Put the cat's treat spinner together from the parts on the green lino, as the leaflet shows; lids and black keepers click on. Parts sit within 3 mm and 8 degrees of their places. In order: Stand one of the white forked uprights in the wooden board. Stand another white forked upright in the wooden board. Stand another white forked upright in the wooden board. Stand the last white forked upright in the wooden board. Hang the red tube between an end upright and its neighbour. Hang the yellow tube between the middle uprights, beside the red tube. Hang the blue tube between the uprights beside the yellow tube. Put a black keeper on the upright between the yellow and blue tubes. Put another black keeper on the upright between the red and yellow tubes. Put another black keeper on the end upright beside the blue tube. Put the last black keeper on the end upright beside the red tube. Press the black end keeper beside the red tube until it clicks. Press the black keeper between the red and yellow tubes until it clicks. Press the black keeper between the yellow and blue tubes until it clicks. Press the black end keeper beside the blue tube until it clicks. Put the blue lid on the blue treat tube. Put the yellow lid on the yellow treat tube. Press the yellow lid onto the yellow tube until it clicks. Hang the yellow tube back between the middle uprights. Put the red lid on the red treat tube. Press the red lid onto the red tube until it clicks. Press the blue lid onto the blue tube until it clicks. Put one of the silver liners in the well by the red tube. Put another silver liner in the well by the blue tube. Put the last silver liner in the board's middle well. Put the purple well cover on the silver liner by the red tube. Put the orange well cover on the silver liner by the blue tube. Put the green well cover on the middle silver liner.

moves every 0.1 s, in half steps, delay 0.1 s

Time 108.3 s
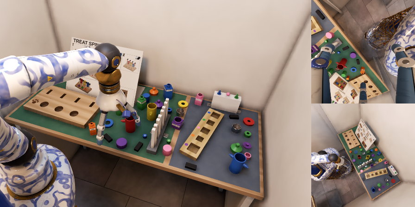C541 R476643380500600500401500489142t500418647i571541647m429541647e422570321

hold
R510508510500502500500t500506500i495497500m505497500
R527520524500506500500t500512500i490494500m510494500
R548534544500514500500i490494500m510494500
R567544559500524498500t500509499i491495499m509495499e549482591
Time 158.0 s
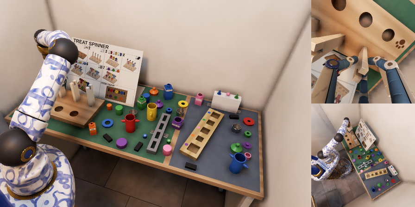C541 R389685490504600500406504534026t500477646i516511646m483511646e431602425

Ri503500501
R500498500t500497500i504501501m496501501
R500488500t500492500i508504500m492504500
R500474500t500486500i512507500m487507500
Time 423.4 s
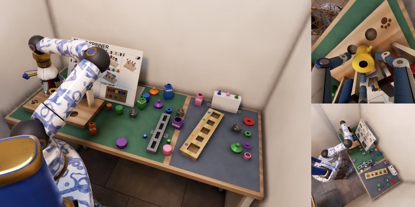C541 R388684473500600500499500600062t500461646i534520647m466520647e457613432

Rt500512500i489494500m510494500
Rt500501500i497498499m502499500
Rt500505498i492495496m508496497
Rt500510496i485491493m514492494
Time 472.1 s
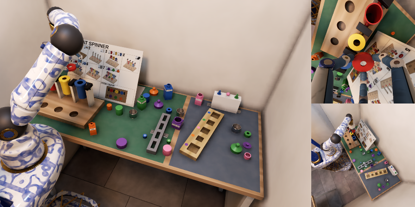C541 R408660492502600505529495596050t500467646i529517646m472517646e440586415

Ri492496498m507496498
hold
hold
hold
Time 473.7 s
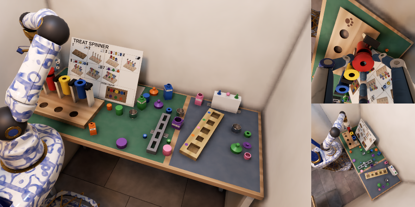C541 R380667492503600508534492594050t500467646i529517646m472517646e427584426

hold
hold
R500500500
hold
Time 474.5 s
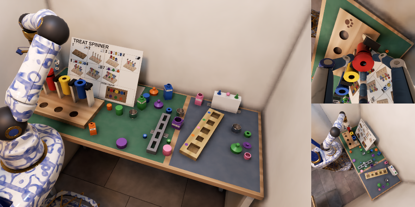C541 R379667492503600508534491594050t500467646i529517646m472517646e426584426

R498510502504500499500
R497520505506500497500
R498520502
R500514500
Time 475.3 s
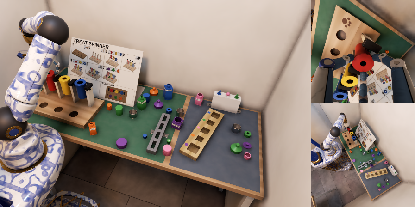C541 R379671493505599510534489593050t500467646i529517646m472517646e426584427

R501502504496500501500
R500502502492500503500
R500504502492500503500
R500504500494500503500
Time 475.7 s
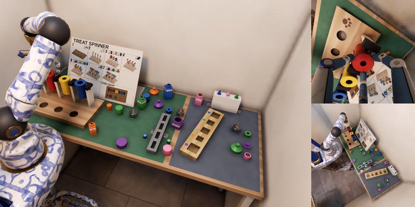C541 R379672493503600507534492594050t500467646i529517646m472517646e426586428

R500502500496500501500
hold
Rt500504499i492495498m507498498
hold
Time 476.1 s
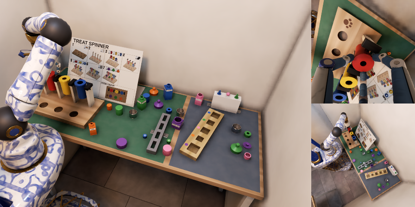C541 R379672493503600505534495594050t500467646i529517646m472517646e427587430

hold
R500500500498500500500
R500502500496500501500
hold
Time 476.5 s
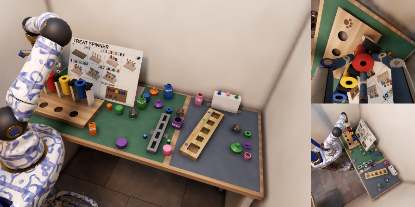C541 R379672493502600503534496594050t500467646i529517647m473517646e427588430

hold
hold
Rm506497498
Rt500502500i497498499m503499499
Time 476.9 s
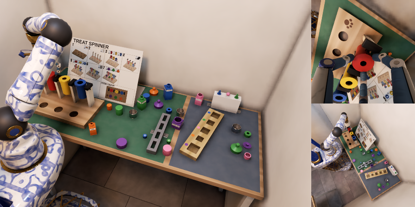C541 R379672493502600503534496594050t500467646i529517647m473517646e427588431

Rt500499500i501500500m499500500
Rt500499500i501501500m499501500
Rt500498500i501501500m498501500
Rt500498500i502501500
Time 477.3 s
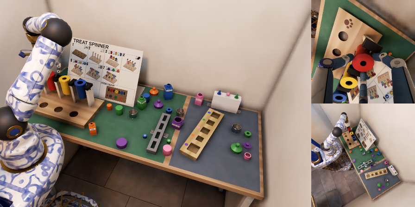C541 R379672493502600503534496594053t500466646i530517647m471518646e427588431

Rm498501500
Rm499501500
hold
hold
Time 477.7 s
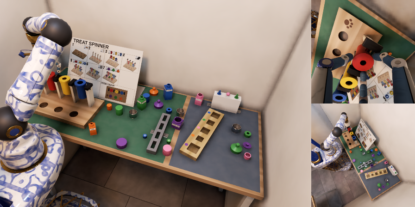C541 R379672493502600503534496594056t500464646i532518647m470518646e427588431

R500484500496500503500
R500470500495498505500
R500474500495498505500m498500500
R500488498
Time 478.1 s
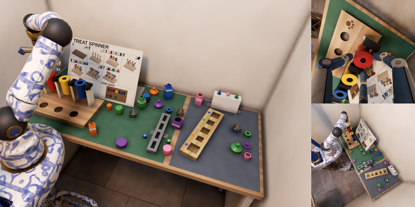C541 R379668493500600500534500594056t500464646i532518647m470519646e427588430

Rt500499500
hold
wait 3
Rt500516500i486492500m513492500
hold
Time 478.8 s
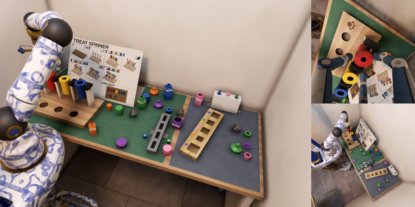C541 R379668493500600500534500594058t500463646i532518647m468519646e427588430

Rm512493500
hold
hold
hold
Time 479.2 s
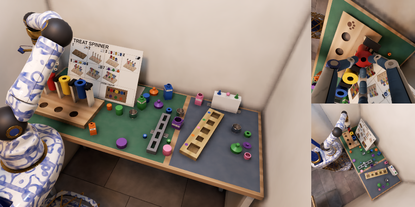C541 R379668493500600500534500594026t500479646i518510647m482511646e427588430

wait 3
R500506502500502500500
R500514502
R500520502
R500520500
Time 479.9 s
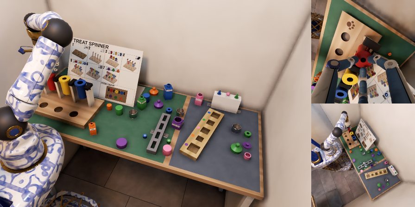C541 R379669493500600500534500594026t500479646i518510647m482511646e427588431

R500518500
R502524500m500500501
R502528502i501501501
R502528502t500501501m501500502
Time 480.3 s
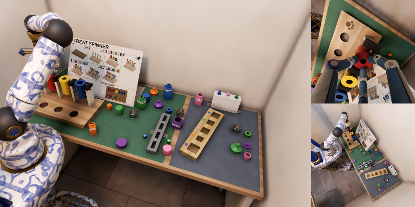C541 R379671493500600501534500594026t500479646i518510646m482511646e427589431

R502530502t500501502i501501502m501499503
hold
R502530502t500501502i501502503m502498503
hold
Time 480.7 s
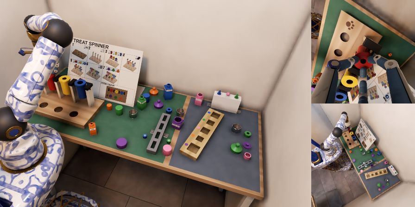C541 R379671493500600501534499594026t500479647i518510646m482511646e427589431

R502530502498500500500
R502522502
R502514502
R502506502t500499498i500500499m499500499
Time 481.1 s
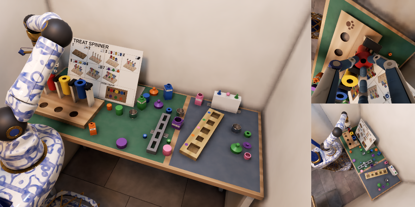C541 R379670493500600500535500594025t500480648i518510648m483511648e427588431

R500500502t500498496i500501497m498500497
R500498500t500497495i500501496m494501497
R504492497t500499499i500500498m496501498
R519482493t500500501i500500501m499500500
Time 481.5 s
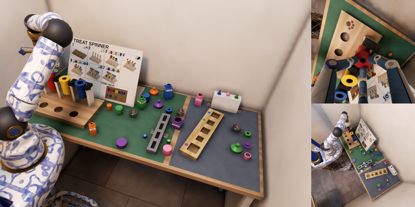C541 R379670493500600500535500594028t500478644i518511645m480511645e427588431

R538474487t500501503i500500502m502500502e523490472
R567480476e539490455
R590492468m502500501e549492443
R601500464
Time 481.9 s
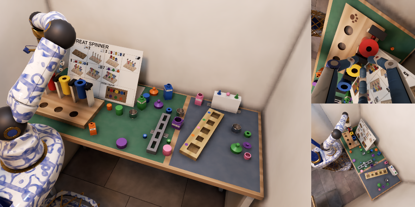C541 R392666489499600500535500594027t500479647i518511646m481511647e434586422

R603502464
R603502464
R600502466
R582508471500500498500
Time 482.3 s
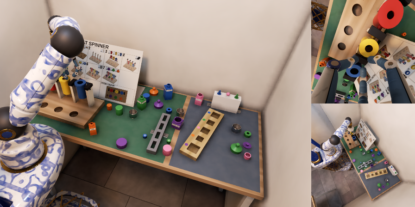C541 R413666481499600500534500594027t500479647i518511646m482511647e443585408

R563516477
R534520488
R513518496
R502518500e507510507
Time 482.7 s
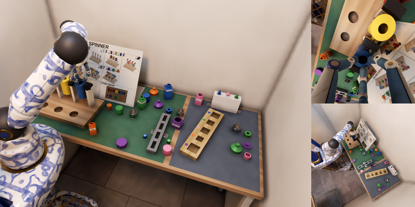C541 R421670478500600500534500594026t500479647i518511646m482511647e447587403

R498518500
R500522500
R500526500t500501500i500499501
R500530500m501499501
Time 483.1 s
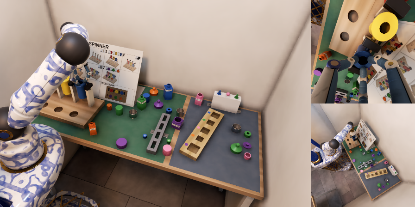C541 R421671478500600501535499594027t500479646i518511646m482511646e447587404

R500532502498500500500i501498502m501498502
Rm501497503
Ri501497503
hold
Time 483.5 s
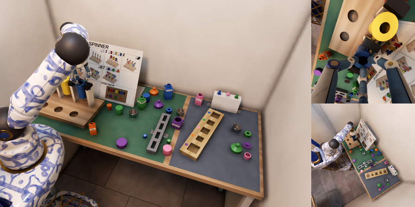C541 R421671478501600501535499594026t500479646i518511647m482511647e447587404

R500534500
R500532498
R500524498
R500512498
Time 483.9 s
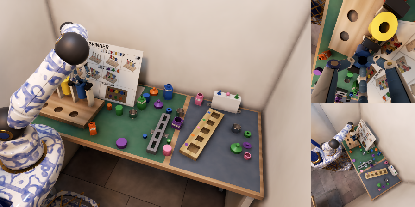C541 R421670478501600501535499594026t500478647i518510647m482510647e447587404

R500506498i501501499m500501499
R498500498i501502497m499501497
R498498498i503503497m497503497
R498494500i501502498m498502498
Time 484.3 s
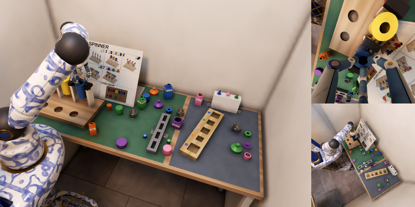C541 R421670478500600500535500594026t500480647i518511645m482511645e447587404

R500488500i500500501m499500501
R500486500t500499500m501499502
hold
Ri499499501
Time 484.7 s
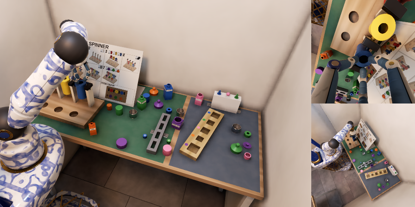C541 R421668478500600500535500594027t500479647i519511646m481511647e446586403

hold
R500500500
hold
hold
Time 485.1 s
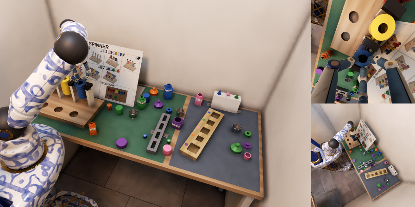C541 R421668478500600500535500594026t500479647i518511647m482511647e446586403

hold
hold
hold
hold
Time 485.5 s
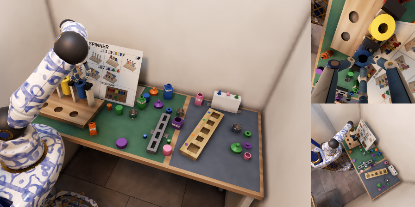C541 R421668478500600500535500594026t500479647i518511647m482511647e446586403

hold
hold
hold
hold
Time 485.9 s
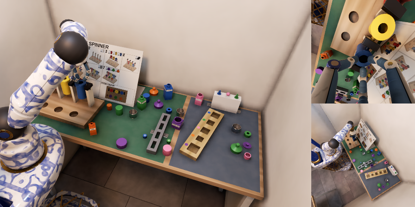C541 R421668478500600500535500594026t500479647i518511647m482511647e446586403

hold
hold
R502498500
R514488500t500494500i505503500m495503500
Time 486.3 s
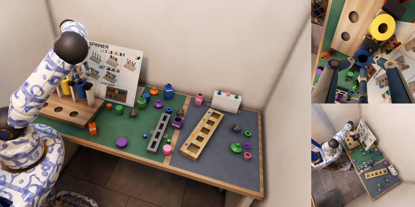C541 R421668478500600500535500594026t500479647i518511647m482511647e446586403

R531478501t500489500i510505500m490506500
R563482501t500487500i512506500m488507500
R592494502
R612512503500498500500e536534484
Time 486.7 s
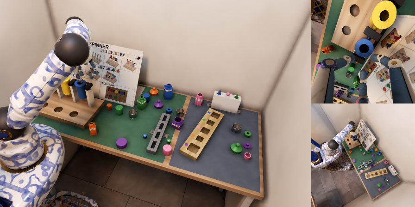C541 R431665478500600500535500594048t500468647i527515647m473516647e448587401

R618524502e541542489
R616536502
R606542502
R573548501502498498500
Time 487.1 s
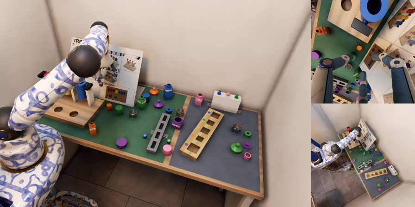C541 R457672478499600499534501594054t500465647i530517647m469518647e457597398

R539548501
R513532502
hold
R500500500
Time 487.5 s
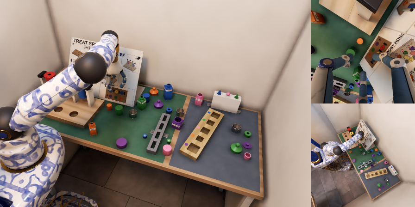C541 R462678478500600500533500594054t500465647i530517647m469518647e459600399

hold
hold
hold
B500496500
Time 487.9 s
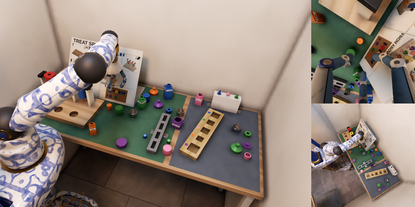C541 R462678478500600500533500594054t500465647i530517647m469518647e459600399

B500490500
B500484500
B500478500
B500472500
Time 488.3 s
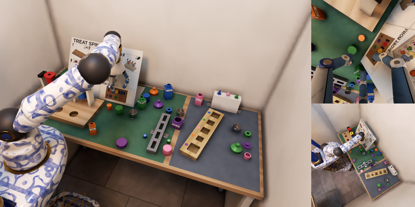C541 R466678477500600500533500594054t500465647i530517647m469518647e463600397

B500466499
B500461499
B500457500
B500453500
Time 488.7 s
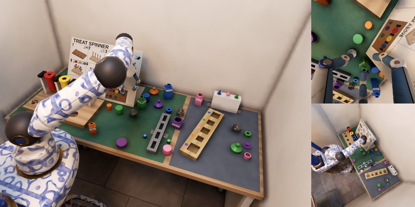C541 R480678472500600500533500594054t500465647i530517647m469518647e475600393

B500449499
B500445499
B500443500
B500441500
